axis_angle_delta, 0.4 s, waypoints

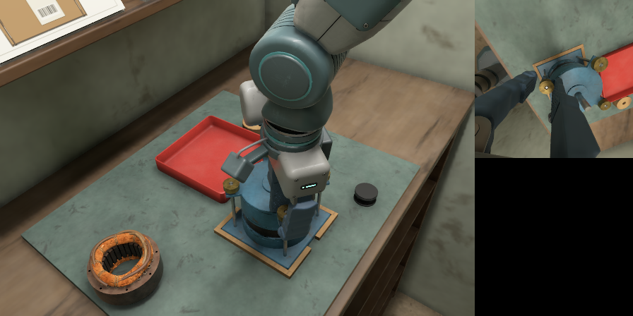R 480 -187 121, 8 -12 -99, 50 -85 14, 31. Camera 412 180 545, 25 -70 -66, -96 -28 -6

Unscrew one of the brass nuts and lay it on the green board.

position: -0.4 -0.1 -0.1; rotation: 0.00 0.00 -1.00 11.5
